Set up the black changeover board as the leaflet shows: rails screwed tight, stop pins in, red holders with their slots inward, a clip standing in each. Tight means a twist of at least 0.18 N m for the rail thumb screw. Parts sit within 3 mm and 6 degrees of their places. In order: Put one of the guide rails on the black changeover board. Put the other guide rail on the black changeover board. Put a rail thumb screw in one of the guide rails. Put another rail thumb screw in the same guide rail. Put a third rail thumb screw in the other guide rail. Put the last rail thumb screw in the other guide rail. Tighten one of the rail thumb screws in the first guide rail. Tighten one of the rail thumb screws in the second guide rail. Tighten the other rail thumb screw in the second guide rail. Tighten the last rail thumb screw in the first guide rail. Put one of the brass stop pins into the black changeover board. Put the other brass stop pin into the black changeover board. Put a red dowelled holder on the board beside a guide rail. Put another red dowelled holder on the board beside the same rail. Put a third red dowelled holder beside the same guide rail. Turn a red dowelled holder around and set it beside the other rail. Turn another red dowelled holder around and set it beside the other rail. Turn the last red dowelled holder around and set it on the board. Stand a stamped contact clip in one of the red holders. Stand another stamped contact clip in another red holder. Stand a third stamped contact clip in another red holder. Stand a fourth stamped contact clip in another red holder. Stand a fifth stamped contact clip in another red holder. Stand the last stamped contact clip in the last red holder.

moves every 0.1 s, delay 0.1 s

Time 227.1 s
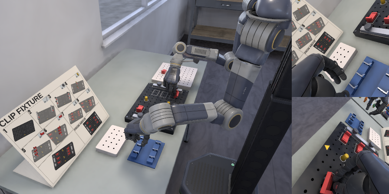C536 R543667492500600500464500407000t515541624i524553626m506552626r490540566l479539559e623631516 L499655392500600499570500428020t515471624i524436625m506436625r490460566l478461559e580629402

R501485501499499498500t501504498i500503500m500501499l500500499
R501484501499499497500t500487501i501512501m500515501r500500499
R501489501499498493500t500477502i501525501m500525501r500500501l500500501
R501496500498497489500t500472501i500523500m500521500r500500502
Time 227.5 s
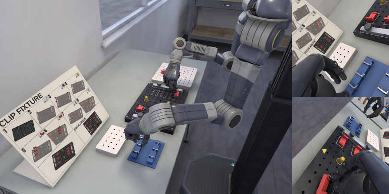C536 R543661493504600499465501406006t516538624i524559626m507560625r490540564l479539558e621631516 L499655392500600499570500428020t515471624i524436625m506436625r490460566l478461559e580629402

R500500501498497487500i499516499m500515500
R500502501498497486500t500490499
R501501501498497486500m500504500
R501501501499497487500i500501500
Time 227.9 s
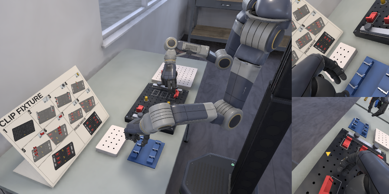C536 R544661493524597497470505405049t515515624i523579626m507579626r490540566l479539559e611629517 L499655392500600499570499428020t515471624i524436625m506436625r490460566l478461559e580629402

R501501501499497487500
R501501501499497487500
R501501501499498487500
R501502501499498487500
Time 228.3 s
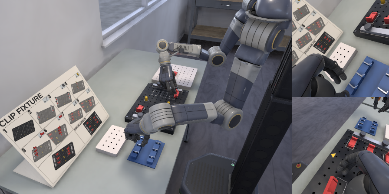C536 R544661493544590497476509403051t515514624i523579626m507580625r490540566l479539559e601625518 L499655392500600499570500428020t515471624i524436625m506436625r490460566l478461559e580629402

R501502501500498487500
R501502501500498487500
R501502501500498489500
R501501500500499493500
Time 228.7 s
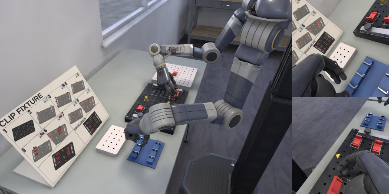C536 R545662493563578499482513402051t515514624i523579626m507580625r490540566l479539559e590619519 L499655392500600499570500428020t515471624i524436625m506436625r490460566l478461559e580629402

R502500500500500496500
hold
hold
hold
R501504501500499501500
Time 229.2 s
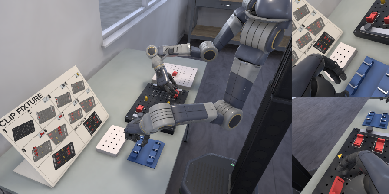C536 R545662493566575499483514402051t515514624i523579626m507580625r490540566l479539559e589618519 L499655392500600499570500428020t515471624i524436625m506436625r490460566l478461559e580629402

R502509502500498502500
R502510502
R502510501
R501508500
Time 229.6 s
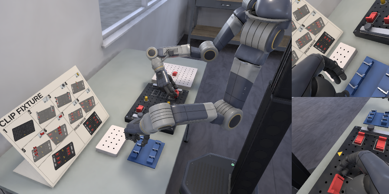C536 R545666494565576500484513402051t515514624i523579626m507580625r490540566l479539559e589618519 L499655392500600499570500428020t515471624i524436625m506436625r490460566l478461559e580629402

R501507500
R501504500
R502501501
R502500501
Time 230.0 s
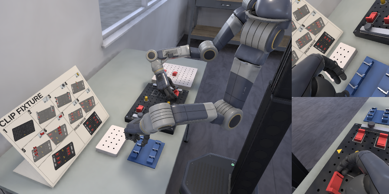C536 R545669493565576500484513402051t515514624i523579626m507580625r490540566l479539559e589618519 L499655392500600499570500428020t515471624i524436625m506436625r490460566l478461559e580629402

Rt500505500i500495500m499495500
hold
Rt500505500i500494500
Rt500499500i500499500m500495500
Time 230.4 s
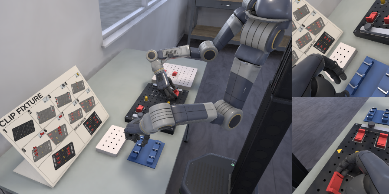C536 R545669493564576500484513402044t515517625i524575626m506576625r490540566l479539559e589618519 L499655392500600499570500428020t515471624i524436625m506436625r490460566l478461559e580629402

Rt500502500i500498500m500499500
Rt500508499i500496499m500498499r500500498l500500499
Rt501515498i500493499m500496499r500500497l500500497
Rt501516497m500495498l501500497
Ri499492498m500493498r500500497
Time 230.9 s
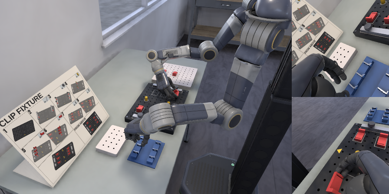C536 R545669494564576500484513402042t515518624i524575626m506575625r490540564l479539557e589618519 L499655392500600499570500428020t515471624i524436625m506436625r490460566l478461559e580629402

R501497500i499491498r500500497l501501498
R501492500l500500498
R501489500500500503500r500500497l500500498
R501490500501501508500l500500498
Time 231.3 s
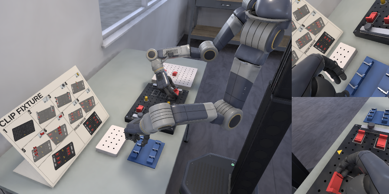C536 R545667493564577500484513402041t515519624i524574625m507575625r490540561l479540555e589618519 L499655392500600499570499428020t515471624i524436625m506436625r490460566l478461559e580629402

R502493500503502512500r500501497l500501498
R503497500504502514500
R502499499504502516500
R502500499505502516500t502515498m499493499r499501498l500501498
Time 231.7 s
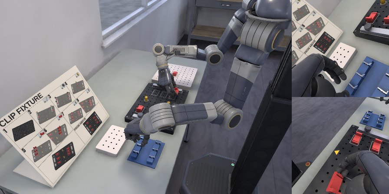C536 R545665493545589503478514404041t515519624i524574625m507575625r490541558l479541552e600624518 L499655392500600499570500428020t515471624i524436625m506436625r490460566l478461559e580629402

R502500499505502516500
R502500499505502516500
R502500499505502516500t501515497r500502499
R502500499506502516500
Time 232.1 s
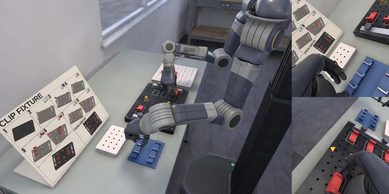C536 R544665493525596509472516405041t516518625i524574625m506575625r490542556l478542551e608628517 L499655392500600499570499428020t515471624i524436625m506436625r490460566l478461559e580629402

R502500499506502515500
R502501498506502515500
R502501498506501514500
R502500499504501510500
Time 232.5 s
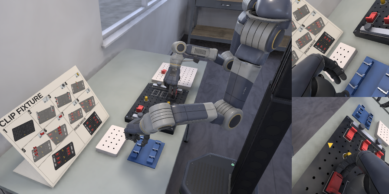C536 R544666492500598519465517408041t516519624i524574625m506575625r490543556l478542551e622631516 L499655392500600499570500428020t515471624i524436625m506436625r490460566l478461559e580629402

R501500500502501506500
hold
hold
hold
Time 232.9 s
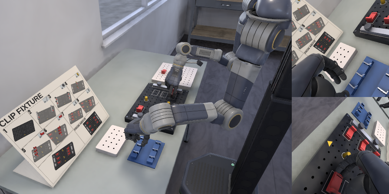C536 R543666492495598520463517409041t516519624i524574625m506575625r490543556l478542551e625632516 L499655392500600499570499428020t515471624i524436625m506436625r490460566l478461559e580629401

hold
R501500500499499501500
R500501500498499502500
hold
R501502501
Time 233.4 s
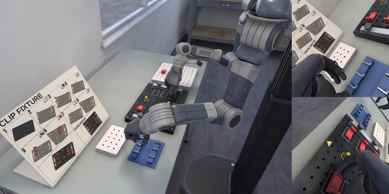C536 R543666492494598519463515408041t516519624i524574625m506575625r490543556l478542551e626632516 L499655392500600499570500428020t515471624i524436625m506436625r490460566l478461559e580629401

R501504501
R502504500
R502503500
R501502500
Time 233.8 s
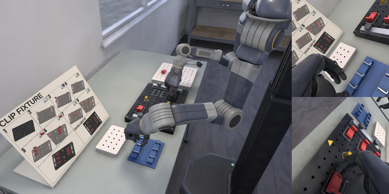C536 R543668492494598519463515408041t516519624i524574625m506575625r490543556l478542551e626632516 L499655392500600499570499428020t515471624i524436625m506436625r490460566l478461559e580629402

R501501501
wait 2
Li499499500
Lt500505501i499493502m500503498
Lt500517502i498480503m499515486
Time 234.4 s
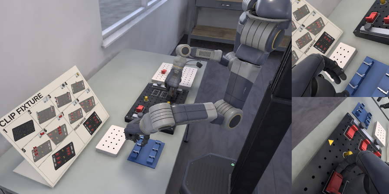C536 R543668492494598519463515408041t516519624i524574625m506575625r490543556l478542551e626632516 L499655392500600499570500428020t515471624i524435625m506436625r490460566l478461559e580629402

Lt500531501i496471501m499520469
Lt500535498i495469497m500516457
Lt500526496i494477495
Li495488497
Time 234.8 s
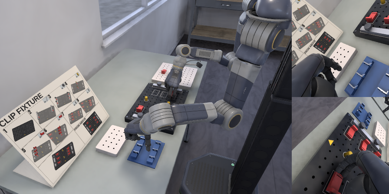C536 R543668492494598519463515408041t516519624i524574625m506575625r490543556l478542551e626632516 L499655392500600499570500428059t515504625i519402626m506457586r490460566l478461559e580629402

Lm500500495
Lm500499496
hold
R501500500
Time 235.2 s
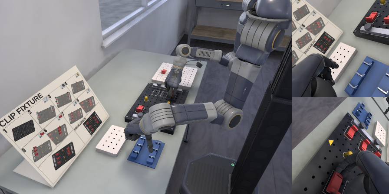C536 R543668492494598519463515408041t516519624i524574625m506575625r490543556l478542551e626632516 L499655392500600499570500428071t515512623i515396624m506457575r490460566l478461559e580629402

R501503500
R501505500t500509499i499495500m500496499
R502503501t500502500i500499500m500499500
Rt500499500i500502500m500502500
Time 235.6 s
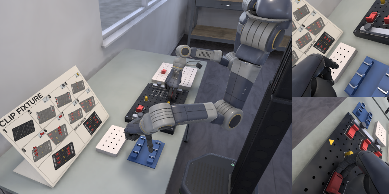C536 R543669492493598518464515408042t515518624i524574625m506574625r490543556l478542551e626632516 L499655392500600499570500428071t515512623i515396624m506456575r490460566l478461559e580629402

R501502501t500498500i500503500m500503500
R501502501500500500500t500497500i500505500m500504500
hold
Rt500498500i500506500m500502500
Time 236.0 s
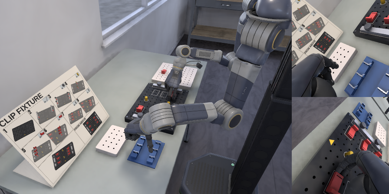C536 R543670492493598518464514408048t515514625i523575625m506579625r490543556l478542551e627632516 L499655392500600499570500428071t515512623i515396624m506456575r490460566l478461559e580629402

Ri501506501
Ri501507501
Ri501507501
R501499500i501508501 L501499501501499500500t500487502i500507501
R501493500 L502500501501496500500t501483500i500512501
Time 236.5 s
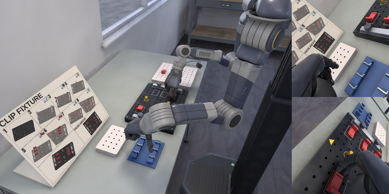C536 R543669492493598518464514408051t515513625i524579626m506579625r490543556l478542551e627632516 L499655392500600500570500429068t515510623i515398625m506456575r490460566l478461559e580629402

R501485501500501500500i500506500 L504500502500491501500t500483496i500511500
R502474503500504500500i499499500r500498504l500499503 L507501504500485501500t500487490
R503473508499511500500i499497500m500501500 L509501506501479501500t501488484i500508489
R503483516499522500500r500498507l501498506 L511502507501472502500t501490487i501512482
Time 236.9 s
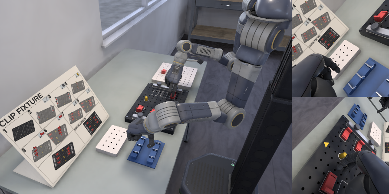C536 R543661493494598518459514410053t515513625i524583626m506579625r490542558l478541552e625632516 L501656393500600501582501442042t515490617i515410625m506456575r490460566l478461559e584630405

R504493523498530500500l500499503 L513503508500467502500t501488492i501511484
R504497526498535500500 L514504510500464502500t501490497i501509491
R504499528498538500500r500500502l500500502 L514504510500463503500t501488499i501510498
R505500528498539501500r500500502 L514504509500463503500i502512500
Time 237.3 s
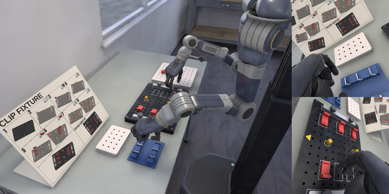C536 R545658504504599515418512444053t515513625i524581626m506580625r490541563l478540556e634632515 L507658397495600500600505497019t517475606i517427608m506456575r490460566l478461559e604632420

R505500528498539501500r500500502 L513504510500463502500i501512500
R505500528499539501500r500500502l500500502 L513505510499462502500i501505500
R504500528499539502500 L513505509499462502500t500497500i500502500
R504499527499539502500l501500501 L513504509499462502500t500503500i501503499m500500499r500500499e503499500
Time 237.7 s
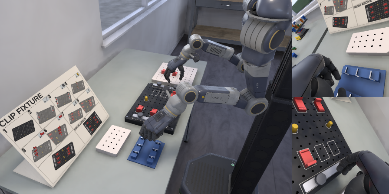C536 R547658515509599509401510493053t515513625i524581626m506580625r490541566l478539559e639632514 L512660401493600497589507545008t517470606i518437608m506456574r490460566l478461559e613630424

R505499528499539502500 L512504509498463501500i500502500m501500500r501500500
R505500528499539502500 L512505507498464501500t500498500i500502500m500500501r501500500
R506500527500539502500 L511508506498468501500t500496499i500503499m500500499r500500499
R506499527501539502500 L508517504498476500500t500499500i500501500m499500500r499500500
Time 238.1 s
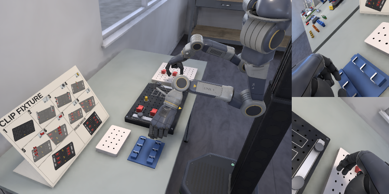C536 R549658528509600501414507551053t515513625i524581626m506580625r490541566l479539559e641632514 L517662405493599491552511585007t517470607i518439608m506456574r491460566l478460559e612630421

R506500526501538502500 L506523502499485499500t500500499i500502499
R505500527501538502500 L503520500500493499500t501495498i501505498m500500499r500500499l501500499
R506500527501539502500 L502513499t501499500i500500501m500500501r500500501l500500501
R506499527501539502500 L501506499t500497499i500502499m500500499r500500499l500500499
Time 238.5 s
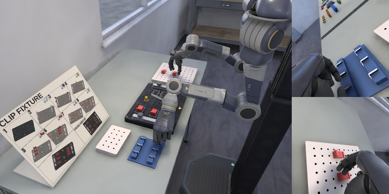C536 R551658541504600498464504593053t515513625i524581626m506580625r490541566l479539559e633632515 L518671406496599488535512593001t518466605i519443606m506457573r490460565l479460559e606631418

R506499527502538502500 L501501500500500500500t500501501i499497501m500500501r500500501l500500501
R505500526502537501500
R504502522502533501500 Lt500501501
R504506518502526501500
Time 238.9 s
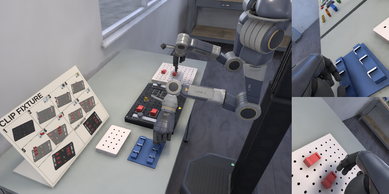C536 R552658552501600499514501599053t515513625i524581626m506580625r490541566l479539559e624632516 L518671406496599488535512593003t518466606i518440607m506457574r490460566l479461560e606631418

R504511512501518501500
R502514506500509500500
R501512501
R501506500
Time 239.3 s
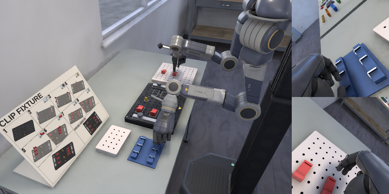C536 R553664556501600500536500593053t515513625i524581626m506580625r490541566l479539559e619631517 L518671406496599488535512593003t518467606i518440607m506457574r490460566l479461560e607631418

L501500499
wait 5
L501500499
hold
hold
R500503499501500501500
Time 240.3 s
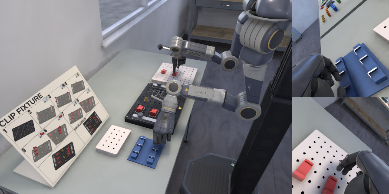C536 R553665556501600500535500594053t515513625i524581626m506580625r490541566l479539559e619631517 L518672406496599488535512593003t518467606i518440607m506457574r490460566l479461560e607631418

R500507498
R500511498
R501513499
R501512500
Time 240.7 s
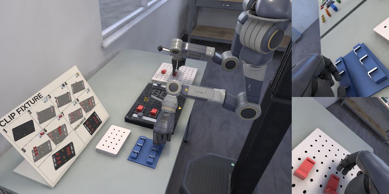C536 R553668556500600500535500594053t515513625i524581626m506580625r490541566l479539559e620631516 L518672406496599488535512593003t518467606i518440607m506457574r490460566l479461560e607631418

R501509500
hold
R501501500
Rt500504500i500496500m500496500
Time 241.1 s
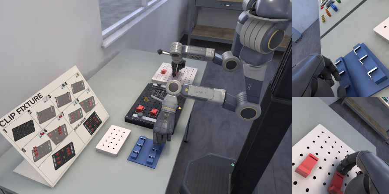C536 R553672556500600500535500594053t515513625i524581626m506580625r490541566l479539559e621631516 L518672406496599488535512593003t518467606i518440607m506457574r490460566l479461560e607631418

Rt500505500i500495500m500495500
Rm500495500
Rt500505500i500500499m500495500
Rm500495500
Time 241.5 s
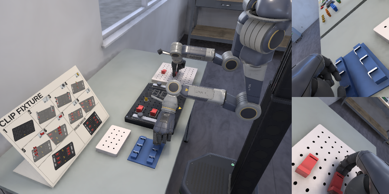C536 R553672556500600501535500594045t515516625i524577626m506576625r490541566l479539559e621631516 L518672406496599488535512593003t518467606i518440607m506457574r490460566l479461560e607631418

Rt500505500m501500500
Rt500504499i500497500m500498499
R501499500t500512498i500493500m500494498r500500498l500500498
R501494500t501519496i499489499m499489497r500500497
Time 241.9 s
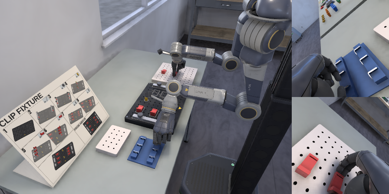C536 R553672556500600500535500594044t515518625i524578625m507575626r490541566l479539559e621631516 L518672406496599488535512593003t518467606i518440607m506457574r490460566l479461560e607631418

R501487500t501520495i499490498m500488496l500500497
R500477500t501521495i499490498m500487496r500500497
R500469498500498500500t501521495i499490498r500500497l501501498
R498469492500490500500r500500497l501501498
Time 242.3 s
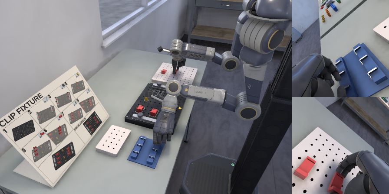C536 R553666556500600500535500594040t515519624i523574625m507574625r490540563l479540556e620631516 L518672406496599488535512593003t518467606i518440607m506457574r490460566l479461560e607631418

R496475486500479500500m499488497r500500497l500501498
R494486480500470500500
R492495476500464500500r500501497l500500498
R492500475500462500500
